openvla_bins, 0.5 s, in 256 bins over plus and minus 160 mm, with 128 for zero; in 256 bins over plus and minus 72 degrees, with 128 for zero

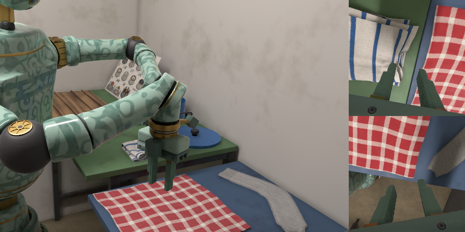R -32 151 795, -7 94 32, 81 24 -53, 36. L -77 95 1184, -7 94 32, 47 32 -83, 34. Base. Camera 537, 7 -94 -32

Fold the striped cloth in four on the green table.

128 128 128 128 128 128 83 109 104 164 128 128 128 116 128 128 128
